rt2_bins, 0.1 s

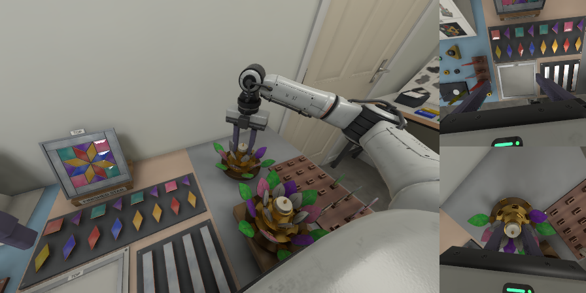R 482 -303 97, 0 0 -100, -78 -62 0, 44. L 352 268 219, 0 0 -100, 0 -100 0, 128. Base. Camera 148 -39 478, 67 -33 -66, -44 -90 0

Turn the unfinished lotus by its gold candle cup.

0 128 128 128 128 128 96 193 128 128 128 128 128 128 0 128 128 128
